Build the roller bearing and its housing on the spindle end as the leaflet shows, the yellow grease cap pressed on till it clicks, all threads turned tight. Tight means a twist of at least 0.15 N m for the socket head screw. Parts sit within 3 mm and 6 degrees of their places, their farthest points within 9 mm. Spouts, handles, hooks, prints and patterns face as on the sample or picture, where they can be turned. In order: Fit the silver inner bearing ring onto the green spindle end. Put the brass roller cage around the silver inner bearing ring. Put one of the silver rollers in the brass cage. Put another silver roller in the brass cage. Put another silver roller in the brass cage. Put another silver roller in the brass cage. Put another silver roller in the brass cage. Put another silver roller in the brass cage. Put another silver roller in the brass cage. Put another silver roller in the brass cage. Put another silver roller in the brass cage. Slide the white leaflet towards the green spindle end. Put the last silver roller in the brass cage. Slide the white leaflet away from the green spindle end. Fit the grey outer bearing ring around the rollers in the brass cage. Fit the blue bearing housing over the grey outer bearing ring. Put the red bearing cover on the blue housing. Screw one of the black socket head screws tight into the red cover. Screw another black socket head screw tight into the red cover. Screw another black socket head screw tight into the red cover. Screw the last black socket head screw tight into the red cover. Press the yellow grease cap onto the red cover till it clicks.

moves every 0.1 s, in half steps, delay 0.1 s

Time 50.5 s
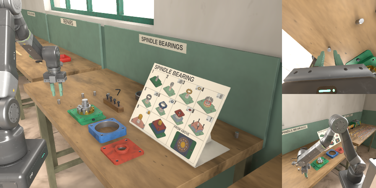C522 R384635582500600501600500498030e367511518

hold
hold
hold
R499518498498498501500
R499536496
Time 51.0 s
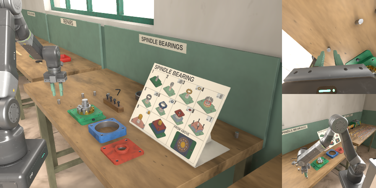C522 R384635582500600501600500498030e367511518

R499536498
R501524498
R501512498
hold
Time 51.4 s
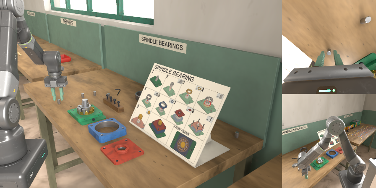C522 R384642582500600500600500499030e367514523

hold
R501498498500500500470
hold
hold
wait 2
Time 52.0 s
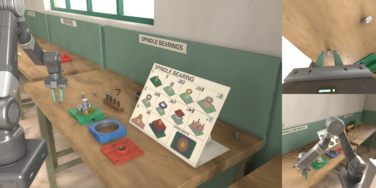C522 R384643582500600500600500499019e368514523

hold
R501496498
R505484495
R514468490500498500500
R538458473500490500500
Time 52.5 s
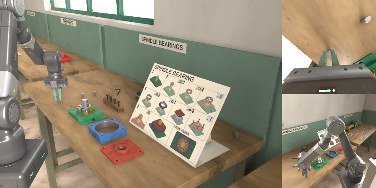C522 R384642581500600500600500499014e368513522

R564456453500482500500
R577458443500476500500
R583462439500472500500
R586470436499470498500
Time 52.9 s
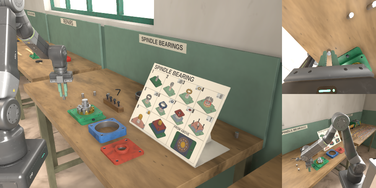C522 R394633574500600500600500509014e373508511

R586474438499470498500
R581482440500472500500
R574490446500478500500
R555500460499486498500
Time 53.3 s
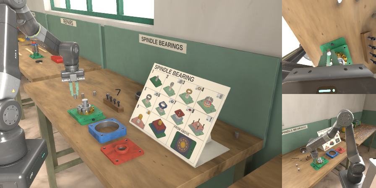C522 R415626559499600500594500533014e379505502

R532508474
R513508488499498498500
hold
hold
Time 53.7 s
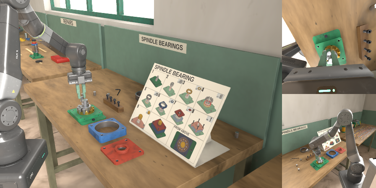C522 R424627553500600500592500539014e382505501

hold
R501508498
R501518498
R500522500499500498500
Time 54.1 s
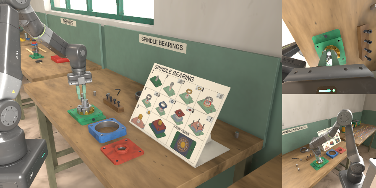C522 R424629553500600500592500539014e383505501

R499522498
R499522498
R499520498502500499510
R499512498502500499509
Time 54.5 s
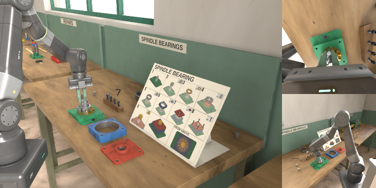C522 R424633553501600500592499539014e384507505

hold
R499500498
hold
hold
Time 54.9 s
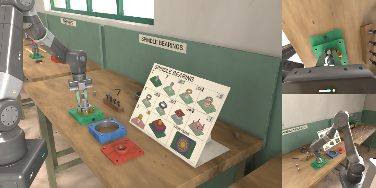C522 R424635553501600500592499539023e384507506

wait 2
R499486502500500500507
R497474511500502500500
R491474536500506500500
R486480562500512500500
R483486580501520502500
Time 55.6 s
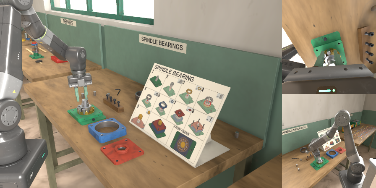C522 R423631557501600500593498537030e383507505

R479490589501524502500
R478496591501526502500
R478502591501526502500
R480506591500526500500
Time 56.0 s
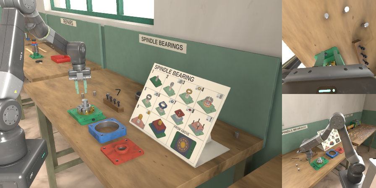C522 R419629574501600500597499524030e382511515

R479510589500524500500
R481514580502520501500
R484516569502516501500
R490518546502510501500
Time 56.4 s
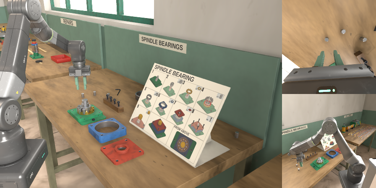C522 R414632597500600499600500503030e381519529

R494518524
R498510509
R500502500500500500500
R499498498
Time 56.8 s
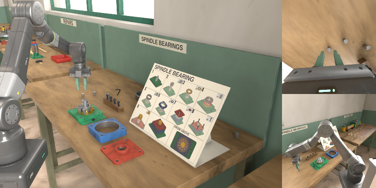C522 R412635604500600500600500498030e381523534

hold
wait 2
R501516498
R501534498501500498500
R502534499
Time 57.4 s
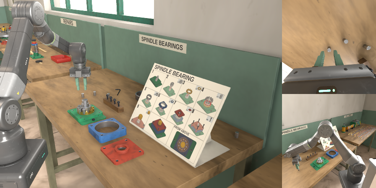C522 R412635604500600500600500498030e382524535

R499524498500500500500
R499512498
hold
hold
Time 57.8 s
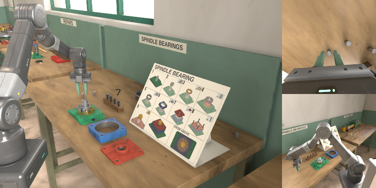C522 R412642604500600500600500498030e382526538

R499498498500500500470
hold
hold
R501500498
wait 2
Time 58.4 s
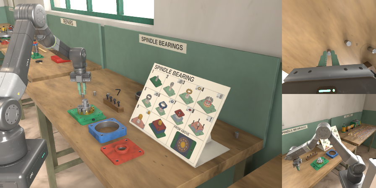C522 R412642604500600500600500498014e382526538

R501492496
R502480493
R506466477
R515458450500504500500
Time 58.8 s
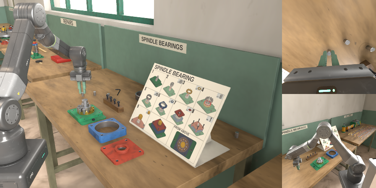C522 R413640603500600500600500498014e382525536

R523460427500508500500
R527464418500512500500
R529468413500514500500
R530470408500514500500
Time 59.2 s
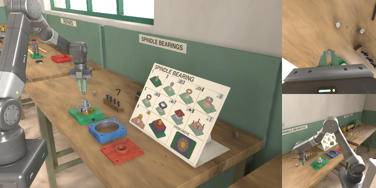C522 R417632590500600500600500493014e383517525

R530474408500512500500
R530480408498512501500
R528486413498512501500
R525492420499512498500
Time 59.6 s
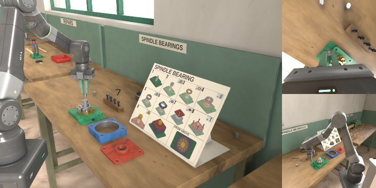C522 R425626567500600501598500482014e384509510

R519500436499508498500
R513506459
R507508479
R504504491
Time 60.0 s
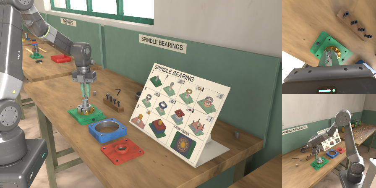C522 R429627556500600500597500477014e385506503

hold
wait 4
R498498499
hold
hold
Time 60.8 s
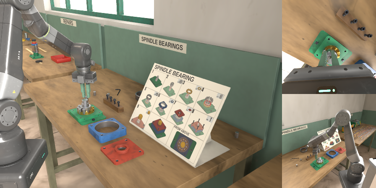C522 R429627555501600500597499477014e385506503

hold
R499508498
R498518499499502502500
R498524499
R499524498500500500500
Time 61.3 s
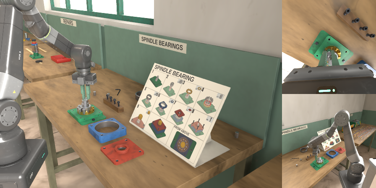C522 R429630555500600499597500476014e386507504

R499522498
R499520498500500500510
R499512498
hold
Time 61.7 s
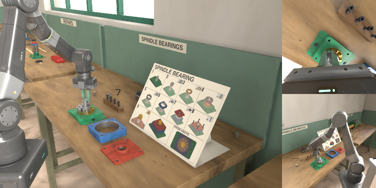C522 R429635555500600499597500476014e387508508

hold
hold
hold
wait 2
R502488501500500500506
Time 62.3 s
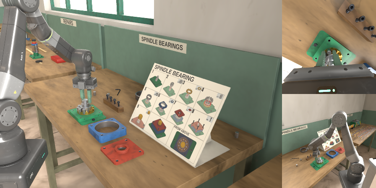C522 R429635555500600499597500476024e388509508

R505476511
R516474533502502499500
R527478559502506499500
R536486575500510500500
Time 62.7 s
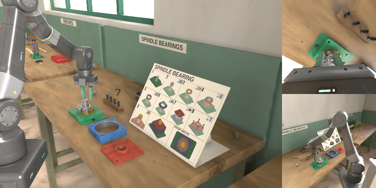C522 R430632557500600500597500476030e387509508

R538492583500512500500
R540498584502512499500
R540502584502512499500
R540506584500512500500
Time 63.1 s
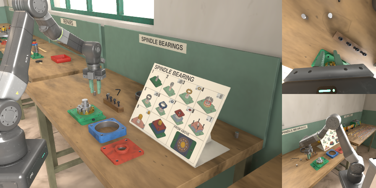C522 R438629575500600500595500469030e393515519

R538508585502512499500
R534514576501510498500
R528516563501506498500
R518518543502504499500
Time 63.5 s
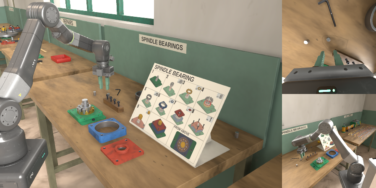C522 R447632596500600500591500460030e399526532

R510516522
R505508509
hold
hold
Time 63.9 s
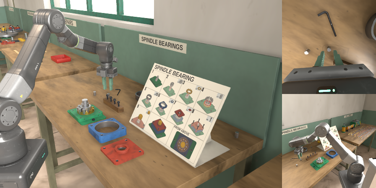C522 R450635602500600500591500458030e401532537

hold
hold
R499518496
R499534496
R499534498
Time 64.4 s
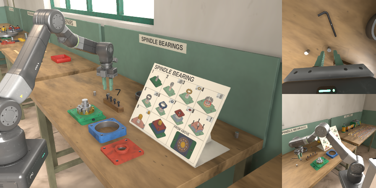C522 R450637602500600501591500458030e401533538

R499524498500500500500
hold
R499502498
R499498498500500500470
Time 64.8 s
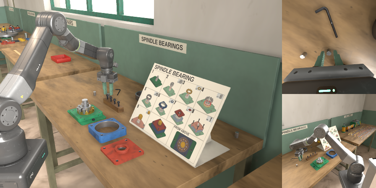C522 R450643602500600500591500458030e402535539

hold
hold
hold
hold
hold
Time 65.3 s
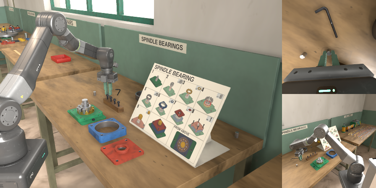C522 R450643602500600500591500458015e402535540

R498496499
R497482497
R497468488
R488456464500502500500
R479452439500504500500
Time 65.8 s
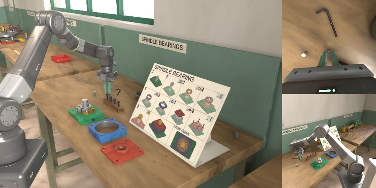C522 R450640602500600500591500458014e402533538

R474456422500504500500
R471466413500506500500
R468472409500508500500
R468476407498508501500
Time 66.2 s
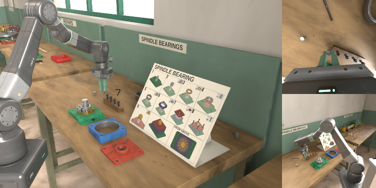C522 R446631588500600501590500455014e396520525

R468480407498508501500
R468484409500506500500
R472492414500506500500
R475498426
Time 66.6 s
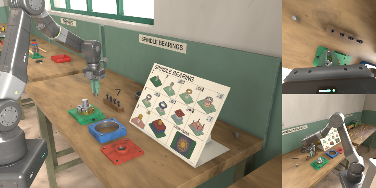C522 R438626566500600501586500450014e390510510

R483504449498502501500
R489510470
R494508485
hold
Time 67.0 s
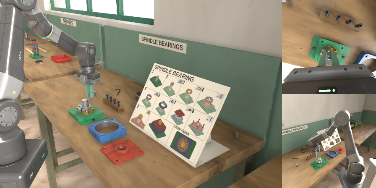C522 R434627554500600500585500448014e387507503

hold
hold
R499508496500502500500
R499518496
R499522498
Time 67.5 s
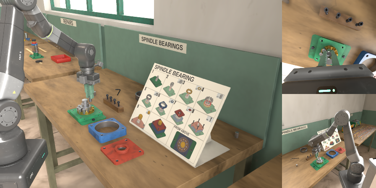C522 R434628553500600500585500447014e388507503

R499522498
R499522498
R499520498500500500510
R499512498500500500509
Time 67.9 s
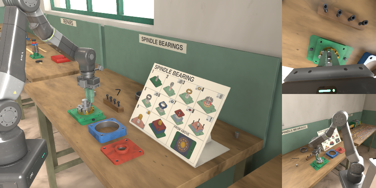C522 R434633553500600500585500447014e389508506

hold
hold
hold
hold
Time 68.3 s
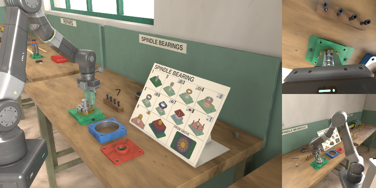C522 R434635553500600500585500447023e390509507

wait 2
R499486504500500500507
R498474515500502500500
R496472545502506499500
R494478574502508499500
R491488594500512500500
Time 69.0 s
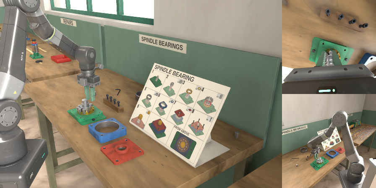C522 R433631558500600500584500445029e389509508

R491494600500516500500
R491498600500518500500
R491500600502518499500
R491504602502518499500
